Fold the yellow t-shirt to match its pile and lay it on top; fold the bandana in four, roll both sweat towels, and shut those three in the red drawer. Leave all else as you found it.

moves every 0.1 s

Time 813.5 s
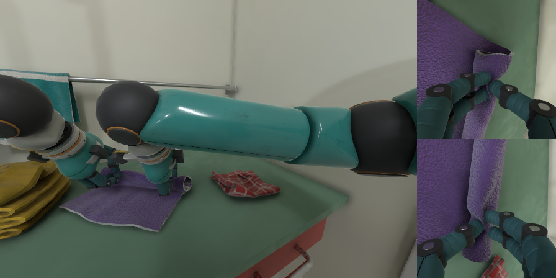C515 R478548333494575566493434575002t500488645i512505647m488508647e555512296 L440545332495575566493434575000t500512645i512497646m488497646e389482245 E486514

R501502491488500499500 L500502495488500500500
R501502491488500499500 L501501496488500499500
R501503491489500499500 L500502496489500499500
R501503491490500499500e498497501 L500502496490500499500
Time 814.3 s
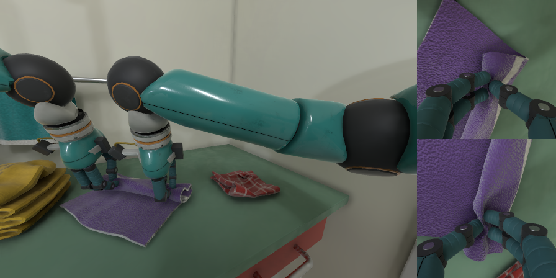C515 R478550325497591541492459591002t500488645i512505647m488508646e553511295 L440547328496591541492459591000t500512645i512496646m488496646e393477250 E486514

R500501499
hold
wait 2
L499500501
hold
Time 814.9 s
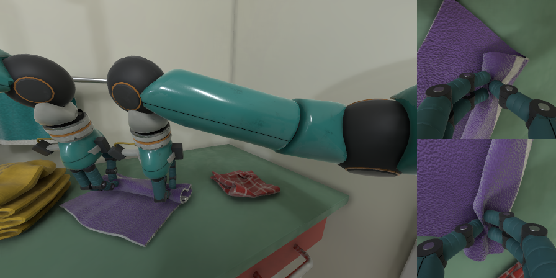C515 R478550325497591541492459591002t500488645i512505647m488508646e553512295 L440547328496591541492459591000t500512645i512496646m488496646e393477250 E486514

hold
hold
R500500500496500500500t500508497i500493497m500495498 L499500501495500500500t500492497i500504498m500506497
R500500500491500499500t500500499i500503499m500503499 L499500501491500499500t500500499i500495500m500496499
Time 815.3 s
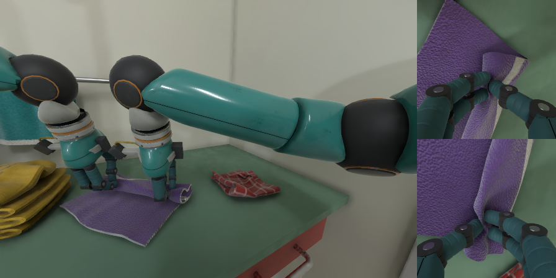C514 R478550325497593537492463593002t500488645i512505647m488508646e552511296 L440547328497593537492463593000t500512645i512496646m488495647e394477251 E486514

R500500501489500499500t500491500i500514500m500512500 L500500501490500499500t500509500i500485501m500485500
R500500501490500499500t500488501i500517500m500514501 L500501500490500499500t500513501i500482501m500483500
R500500501491500500500t500489501i500515500m500513501 L500501500490500499500i500485501m500485501
R500500501491500500500t500495500i500508500m500510500 L501500500490500500500i500492500m500492500
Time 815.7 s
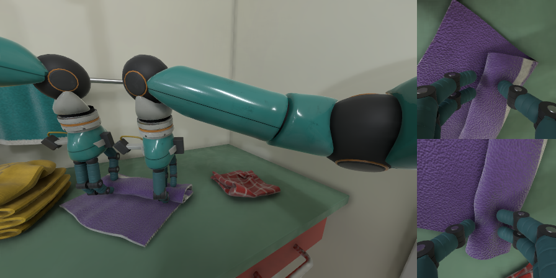C515 R478550325498597522492478597029t500476646i512522647m488523647e550510296 L439548327498598522491478597028t500523646i512479647m488479647e398476254 E486514

R500500501491500499500i500503500m500504500 L501500500491500500500i500497500m500497500
R500499501491500499500m500499500 L500500501491500499500
R500497501492500499500 L499499501492500499500
R500495501493500500500 L500496501493500500500
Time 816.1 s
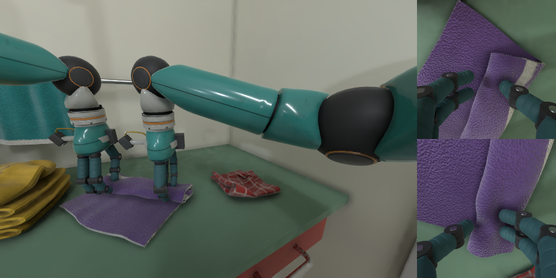C515 R478550325499600509491491599031t500476645i512523647m488524647e548508296 L440547327499600510491490599030t500524646i512477647m488477647e403477258 E486514

R500491501495500500500e498488505 L500491501495500500500e508493505
R500488502e500482507 L501487502
R500485503e500483506 L500485502499500500500
R500487502499500500500e500485505 L499487502
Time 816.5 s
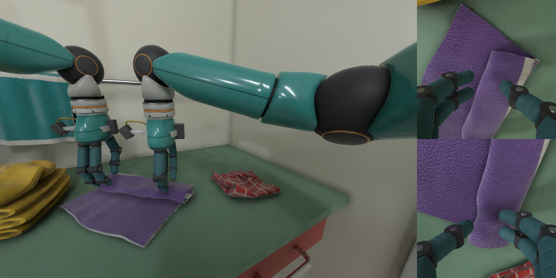C515 R478544325499600506491494599030t500476645i512523647m488523647e547502298 L440542328500600506491494599030t500524646i512477647m488477647e405474260 E486514

R500490506498500500500e499485505 L499490506499500500500
R499492510e497486504 L500492510499500500500
R499494511499500500500e495489503 L500494512499500500500
R499495511499500500500 L499495512499500500500
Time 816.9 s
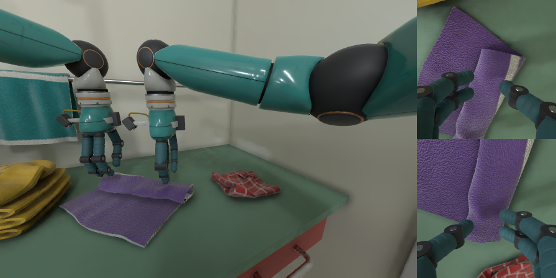C515 R478541329500600504492496600030t500476645i512523647m488523647e546496300 L439538332500600504491496600030t500524646i512477647m488477647e408473262 E486514

R499498511 L499498511499500500500
R499500511 L499501510
R500501507 L500502506
hold
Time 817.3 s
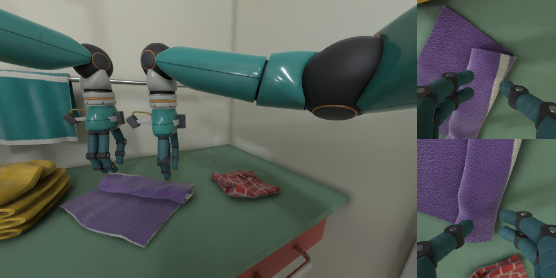C515 R478541333500600504491496600030t500476645i512523647m488523647e544494300 L439538336500600503491497600030t500524646i512477647m488477647e412473264 E486514

hold
R500500500
L499500500
R498501500 L498500499 B500501498
R496500498500499500500 L496500497500499500500 B501501495
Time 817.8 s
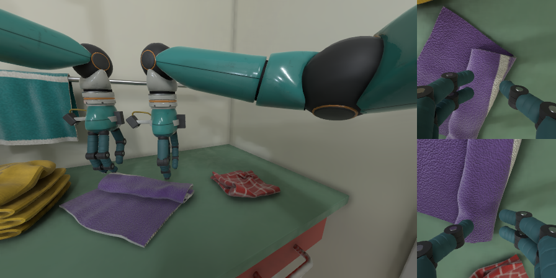C515 R477541333499600504492496600030t500476645i512523647m488523647e544494300 L439538336500600504491496600030t500524646i512477647m488477647e412473264 E486514

R493500497500498500500 L494500495500498500500 B502502491
R492500496500497500500 L492500493500497500500 B502504487
R490500496500497500500 L490500492500497500500 B502505484
R488500494500496500500 L487500489500496500500 B502505482
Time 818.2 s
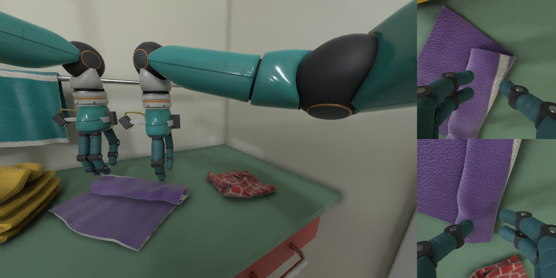C515 R474541331499600504488496599030t500476645i512523647m488523647e541494299 L435538333499600504487496599030t500524646i512477647m488477647e408473262 E486514

R488500494500496500500 L487500488500496500500 B502505481
R488501493500496500500 L487500488500496500500 B503505479
R487500493500496500500 L487500488500496500500 B503506478
R487500494500495499500 L488500488500496500500 B503506479
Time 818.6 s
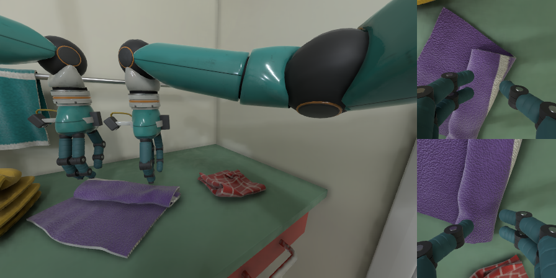C515 R468541328499600504482496598030t500476645i512523647m488523647e537493297 L430538327499600504481496598030t500524646i512477647m488477647e401472257 E486514

R488500493500496499500 L488500488500496500500 B502505480
R489499493500497500500 L489500489500496500500 B502505482
R492500494500497501500 L492500490499497500500e491495492 B502504484
R493500495500497500500 L493500492499497500500 B502504487
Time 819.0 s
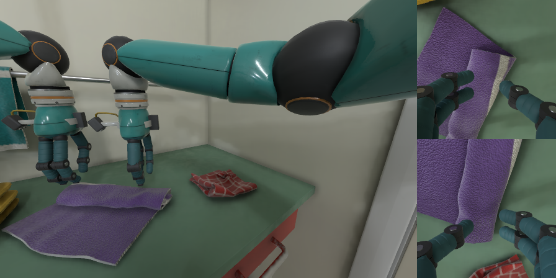C514 R464541326499600504476496597030t500476645i512523647m488523647e533493296 L425538322499600504476496597030t500524646i512477647m488477647e396471253 E486514

R494500497500498500500 L495500494 B501503490
R496499498500499500500 L497499496500499499500 B501502494
hold
L500500500500500500500
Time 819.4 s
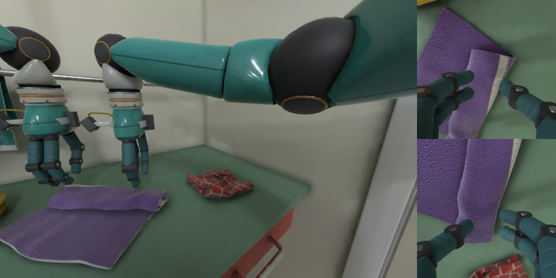C514 R462541325499600504474496597030t500476645i512523647m488523647e531492295 L424538320499600504474496596030t500524646i512477647m488477647e394470251 E486514

hold
hold
hold
R502502503499505500500 L502502507499505500500
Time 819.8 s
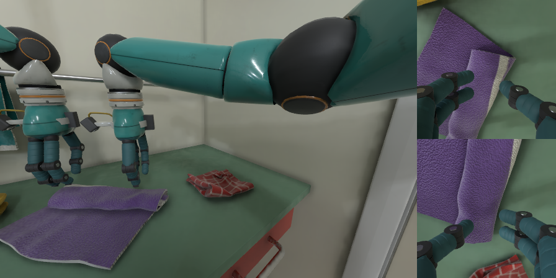C514 R462541325499600503475496597030t500476645i512523647m488523647e531492295 L424538321499600503475497597030t500524646i512477647m488477647e394470251 E486514

R503505506498510500500 L505505514498510500500
R503506507497512500500 L506506516497513500500
R503506506497513500500 L504507514498513500500
R502507503497512500500 L503508509498512500500
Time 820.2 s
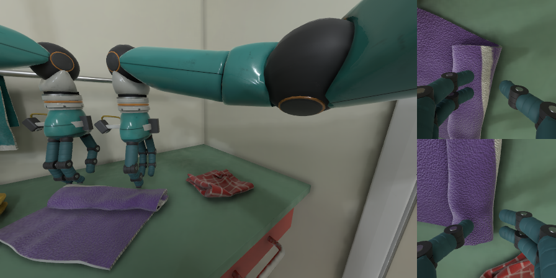C515 R464543327500600499493501600030t500476645i512523647m488523647e530493295 L426541327500600499493501600030t500524646i512477647m488477647e401473257 E486514

R501510501497510500500 L502510504497510500500
R500513500496506500500 L501513501496506500500
R500517500495502500500 L500517500494502500500
R500518500493500500500 L500519499493500500500
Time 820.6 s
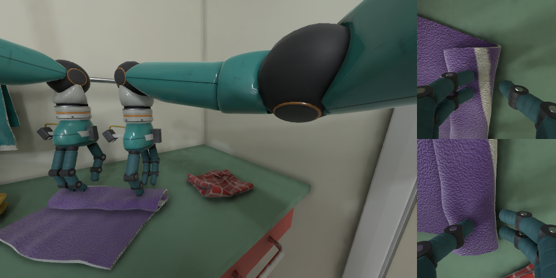C515 R464550327500600492501508600030t500476645i512523647m488523647e528494293 L426547327500600491501509600030t500524646i512477647m488477647e406477261 E486514

R500517500493500500500 L500517500493500500500
R500510501496500500500 L500510500
hold
Rt500500501
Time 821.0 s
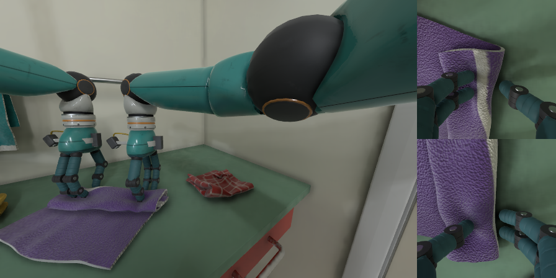C514 R464553327500599486501514599030t500476645i512523647m488523647e524494291 L426550327500599487501513599030t500524646i512477647m488477647e410480263 E486514

hold
Rt500503501i500496500m500496500 Lt500495500i500504500m500504500
R500501498500500500500t500505500i500495500m500495500 L499501499499500500500t500494500i500505500m500505500
R500501497499500500500t500505500i500495500m500495500 L499501498t500494500i500505500m500505500
R500501498t500505500i500495500m500495500 L500501497499500500500t500494500i500505500m500505500
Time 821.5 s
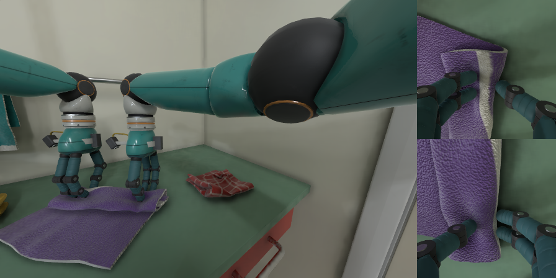C514 R464553326500599485501515599022t500480645i512519647m488519647e524494291 L426550327500599486501514599021t500519646i512481647m488481647e410481263 E486514

R499501498t500505500i500495500m500495500 L499500497t500494500i500505500m500505500
R500501497500500500500t500505500i500495500m500495500 L499500497t500494499i500505500m500505500
R500501497t500505500i500495500m500494500 L500500497t500494499i500505500m500505500
R500501498t500505500i500494500m500494500 L500500497t500494500i500506500m500505500
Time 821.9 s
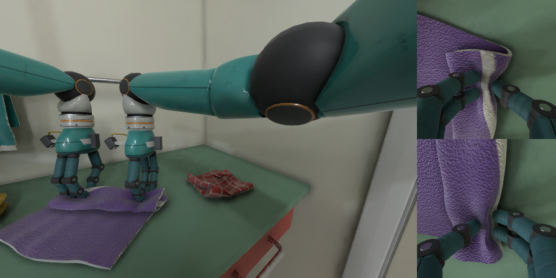C514 R464553325500599485501515599012t500485645i512515647m488514647e525495291 L426550325500599485501515599012t500514646i512485647m488485647e409480262 E486514

R500501498t500505500i500494499m500494499 L499500497t500494500i500506500m500506500
R500501498501500500500t500501500i500493499m500493499 L499501498501500500500t500499499i500507499m500506499
Ri500492499m500492499 Li500508499m500507499
R500502499502500499500 L500501500501500500500i500508499m500507499
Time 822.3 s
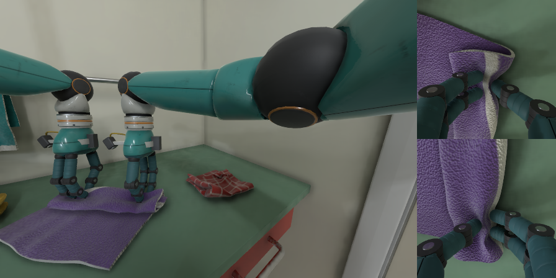C514 R464553324499599485501515599009t500485646i512511648m488511648e526496292 L426550324500599486501514599009t500515647i512488648m488489647e407480262 E486514

Ri500492499m500492499 Li500508499m500507499
R501502500501500500500t500502499i500491498m500491498 L499500501502500500500i500503499m500508499
R501502500501500500500i500491498m500491498 Lt500497499m500508499
Rt500506498i500494497m500494497 Lt500496498i500506498m500504498
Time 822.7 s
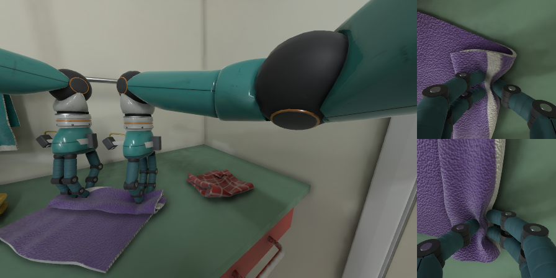C514 R464553324500599487501513599008t500482647i512508648m488507649e527496292 L426550324500599488501512599008t500516647i512490648m488492649e406480261 E486514

Rt500511496i500492496m500492496 L500501500t500491497i500509497m500507497
Rt500515495i500489495m500489495 Lt500487495i500512495m500510495
Rt500515494i500489495m500489495 Lt500486495i500512495m500511495
Rm500489495
Lt500487495
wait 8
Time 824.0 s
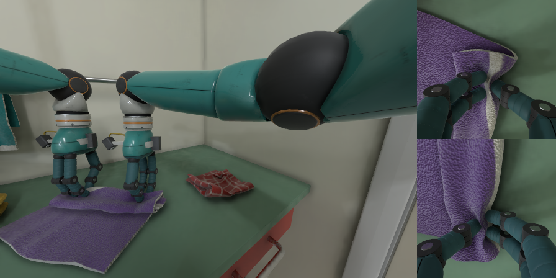C514 R464553324500599488501512599005t500485646i512507648m488506648e527496292 L426550324500599488501512599005t500514646i512492648m488493648e406480261 E486514

R500502504507500500500 L500502506507500500500
R500503509513500500500 L500502511513500500500e485495490
R500503511516500500500 L499501512516499500500e483495488
R501503512516500499500 L499501513516499499500e483498487
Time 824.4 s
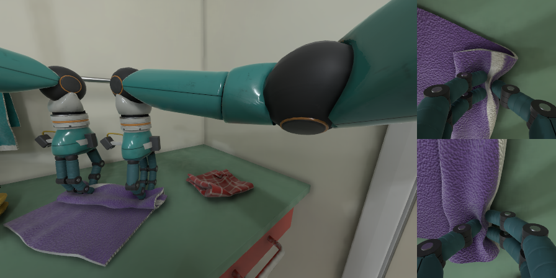C514 R464553327500600503501497600004t500486645i512507648m488506648e531498294 L426550328499600503501497600004t500515646i512493647m488493647e401478258 E486514

R501502513516500499500 L500500513516500499500e485499488
R501502513516500500500 L500500513516500500500
R501500512516500500500 L499497511516500500500
R502499510516500500500 L500496509516500499500
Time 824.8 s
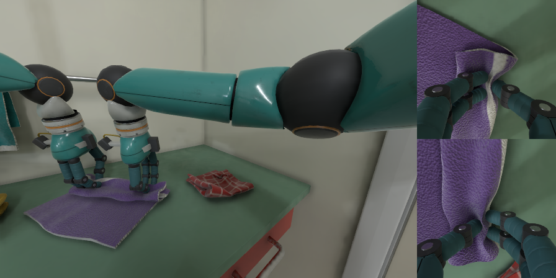C514 R464552333500597526500474597003t500486645i512507648m488506648e534499295 L426549333500597526501474597004t500515646i512494647m488493647e395478252 E486514

R502497506516500500500 L500494507516500499500
R501496503516500500500e507499503 L500494504516500499500
R501494502516500499500t500511496e505498503 L500492501516500499500
R500493500515500500500e504500502 L499492500514500500500
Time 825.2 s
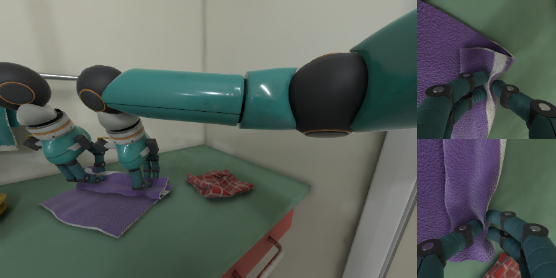C515 R464549335500588548500452588002t500487645i512507648m488506648e537500296 L426546336500588548501452588002t500514646i512495647m488494647e389478245 E486514

R500496499509500500500 L500496500508500500500
hold
hold
L500502500500500500500
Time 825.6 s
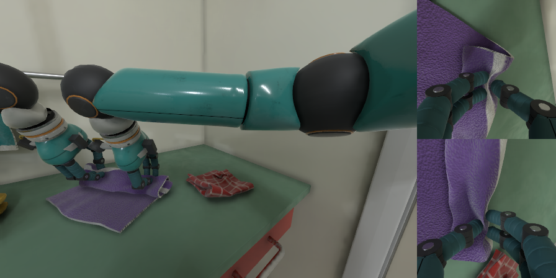C515 R464548335500584555500445584002t500487645i512507648m488506648e538500296 L426545336500584554501446584002t500514646i512495647m488494647e387478243 E486514

hold
hold
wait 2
R500502500 L500501499
hold
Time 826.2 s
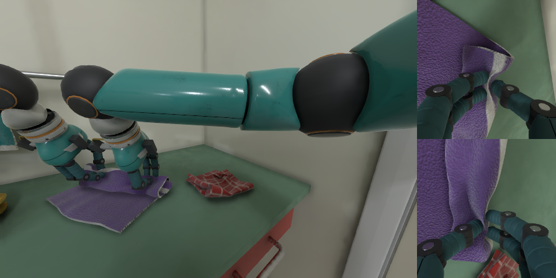C515 R464548335500584554500446584002t500487645i512507648m488506648e538500296 L426545336500584554501446584002t500514646i512495647m488494647e387478243 E486514

hold
L500501500
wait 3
R501500501 L500500501 B499500501
R501500503500501500500 L500500504 B497499502
R500500506 L500500507500501500500 B495497504
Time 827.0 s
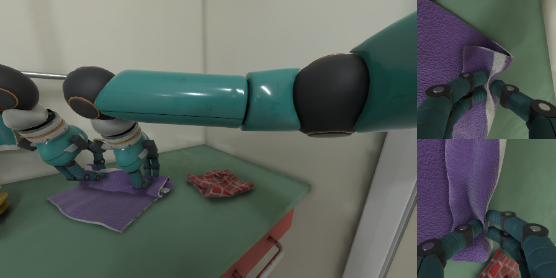C515 R464548336500584554501446584002t500488645i512507648m488506648e538500296 L426545336500584554501446584002t500514646i512495647m488494647e388478243 E486514

R499500509500501500500 L500500510 B492496506
R500500511500502500500 L500500513501501500500 B490495507
R500500511 L500500514501502500500 B488494508
R500500512500501500500 L500499515500502500500 B487494509
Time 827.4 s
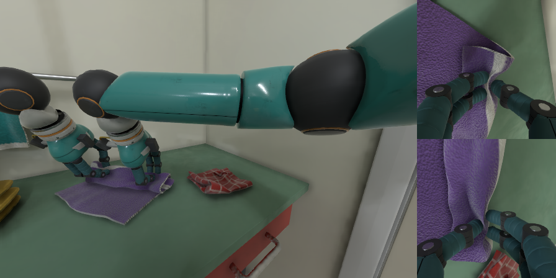C515 R464548341502584554502446584002t500488645i512507648m488506648e536499296 L426545342502584555503445584002t500514646i512495647m488494647e390479246 E486514

R500500513500502500500 L501499515500502500500 B488494509
R500500512 L500500514 B489494508
R500500511501501500500 L500502513500501500500 B490495507
R500500509 L500501510500501500500 B492496506
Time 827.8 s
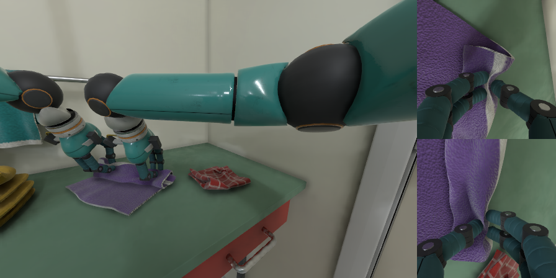C515 R464548346503584554504446584002t500488645i512507648m488506648e534498295 L426545348503584554505446584002t500514646i512495647m488494647e394480250 E486514

R499500505500501500500 L500500506 B495498504
hold
R499501501
R500501501 L499501501
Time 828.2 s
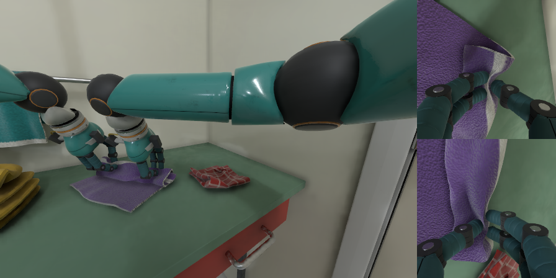C515 R464548347504584554505446584002t500488645i512507648m488506648e533497295 L426545350503584555505445584002t500514646i512495647m488494647e395481251 E486514

hold
hold
hold
hold
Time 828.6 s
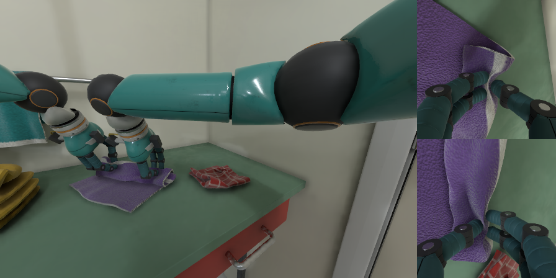C515 R464548347504584554505446584002t500488645i512507648m488506648e533497295 L426545350503584555505445584002t500514646i512495647m488494647e395481251 E486514

R500497497505500500500 L499497498505500500500
R500494494511500500500 L499494494511500499500
R499495492513500499500 L499494492513500499500
R499496491513500499500 L499495491513500499500
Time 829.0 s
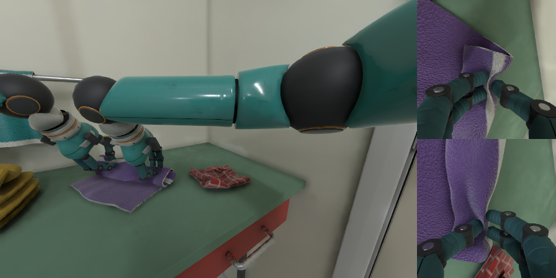C514 R464546345504576564505435576002t500488645i512507648m488506648e535499295 L426543348504576565505435576002t500514646i512495647m488494647e390481246 E486514

R499497490512500499500 L499497490512500499500
R500498488511500499500 L498498488511500499500
R499499486510500499500 L498499486509500499500
R499501486508501500500 L498501486507500499500
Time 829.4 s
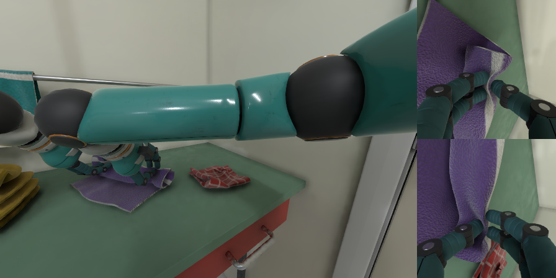C515 R463545340504564577504423564002t500488645i512507648m488506648e535501294 L426542343504565576504424565002t500514646i512496646m488494647e384486238 E486514

R499504487 L499504488504500500500
R500507489 L500506490502500500500
R500504494500500499500 L499504494
hold
